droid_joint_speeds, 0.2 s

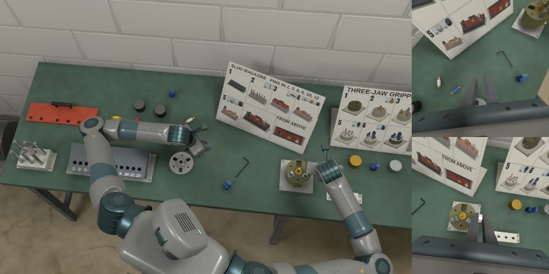R joints 54 51 -53 115 -121 84 34, 637 -274 150, 39 14 -91, 33 -94 0, 11. L joints 54 49 -65 132 -127 85 45, 533 173 120, 36 -21 -91, -50 -86 0, 19. Torso joints 828. Base. Camera -92 -252 1846, 35 23 -91, 46 -89 -5

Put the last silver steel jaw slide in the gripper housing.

[0.13, -0.40, -0.19, -0.05, -0.18, 0.13, 0.25, 1.00, 0.00, 0.00, 0.00, 0.00, 0.00, 0.00, 0.00, 0.85, 0.000, 0.000, 0.000, 0.00]
